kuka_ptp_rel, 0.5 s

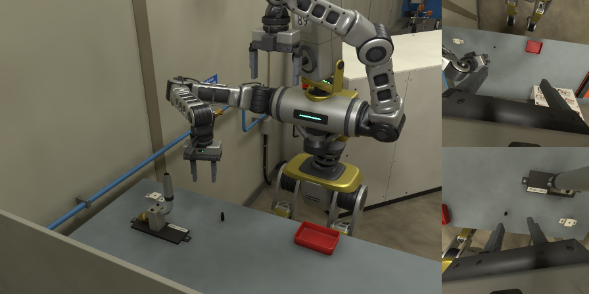R joints 107 50 -97 108 -78 92 30, 422 -208 189, 1 0 -100, 45 -89 0, 48. L joints 155 -4 -115 48 157 -115 53, 341 -15 517, 0 0 -100, 0 100 0, 110. Torso joints 419. Base. Camera 1211 432 821, -72 -52 -46, -57 82 -4

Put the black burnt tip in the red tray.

R: PTP_REL {A1 -10.08, A2 -0.45, A3 -4.56, A4 10.54, A5 -11.33, A6 -9.71, A7 1.03}
